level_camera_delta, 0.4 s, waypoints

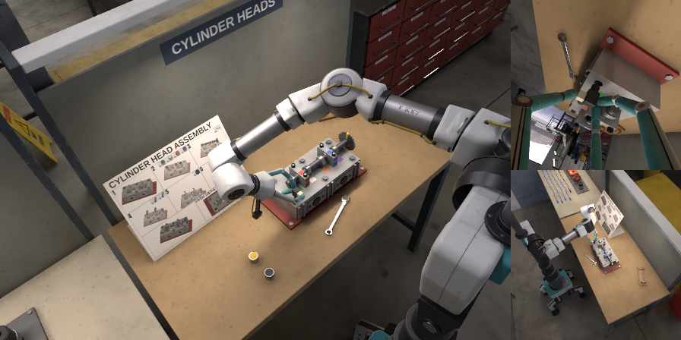R 17 982 781, 55 70 45, -63 0 77, 25, tips 0 -40 200, 8 4 200, -6 4 200. Base. Camera 1952, -8 75 66, 99 10 0

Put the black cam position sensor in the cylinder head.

R500508500501501502485t500507499i499495499m500495499 B500500500
